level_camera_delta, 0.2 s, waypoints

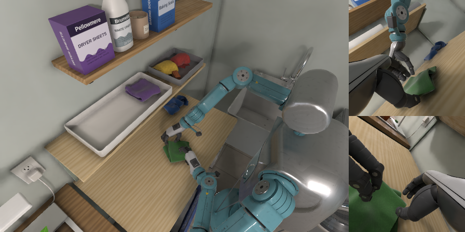R 7 877 587, -11 99 -1, -97 -11 -22, 34, tips 15 23 124, 21 72 125, 4 73 125. L 80 887 504, -34 74 58, 37 67 -64, 49, tips 15 -14 124, 21 -79 125, 4 -79 125. Base. Camera 1787, 2 75 66, 100 -3 0

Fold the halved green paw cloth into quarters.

R498506499500501496495t500501500i500499500m500498500 L500500500500500500501t499500500i500500500m500499499
